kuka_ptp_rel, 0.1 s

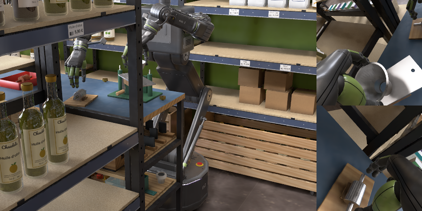R joints 90 12 -87 52 71 -59 28, 694 -53 88, 0 -1 -100, 96 27 0, 73, tips 15 3 124, 24 91 125, 6 91 125, -10 40 66, -22 39 59. L joints 93 30 -65 48 83 -75 -15, 679 239 202, -1 0 -100, -86 51 1, 68, tips 14 -5 124, 24 -89 125, 6 -88 125, -10 -43 56, -22 -42 51. Torso joints 359. Base. Camera 2108 1171 607, -82 -48 -32, -50 86 -1

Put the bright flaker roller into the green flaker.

R: PTP_REL {A1 -0.07, A2 0.05, A3 0.00, A4 0.04, A5 -0.04, A6 0.05, A7 0.00}
R: GRIP(72.7)
L: GRIP(53.6)
